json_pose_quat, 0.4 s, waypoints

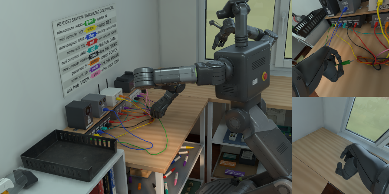R 397 -337 327, 35 21 -91, 52 -85 0, 6, tips 18 32 107, 18 63 107, 7 44 74, -10 40 66, -21 39 59. L 370 255 70, 18 -10 -98, -31 -95 4, 0, tips 16 -37 107, 21 -52 108, 7 -44 67, -10 -42 60, -22 -40 54. Base. Camera -786 1531 907, 65 -66 -38, -73 -68 -6
{"right": {"position": [0.397, -0.337, 0.327], "rotation": [0.055, -0.941, -0.266, -0.203], "gripper": 0.006, "thumb": [0.018, 0.032, 0.107], "index": [0.018, 0.063, 0.107], "middle": [0.007, 0.044, 0.074], "ring": [-0.010, 0.040, 0.066], "little": [-0.021, 0.039, 0.059]}, "left": {"position": [0.370, 0.255, 0.070], "rotation": [0.037, 0.982, -0.156, 0.096], "gripper": 0.000, "thumb": [0.016, -0.037, 0.107], "index": [0.021, -0.052, 0.108], "middle": [0.007, -0.044, 0.067], "ring": [-0.010, -0.042, 0.060], "little": [-0.022, -0.040, 0.054]}, "base": [0.000, 0.000, 0.000]}

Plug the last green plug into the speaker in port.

{"right": {"position": [0.397, -0.336, 0.327], "rotation": [0.059, -0.942, -0.263, -0.202], "gripper": 0.007, "thumb": [0.018, 0.031, 0.106], "ring": [-0.010, 0.040, 0.065]}, "left": {"position": [0.365, 0.347, 0.109], "rotation": [0.067, 0.988, -0.040, 0.129], "thumb": [0.018, -0.043, 0.104], "index": [0.020, -0.046, 0.105], "middle": [0.007, -0.043, 0.069], "ring": [-0.010, -0.041, 0.061], "little": [-0.021, -0.039, 0.056]}, "base": [0.000, 0.000, -0.001]}
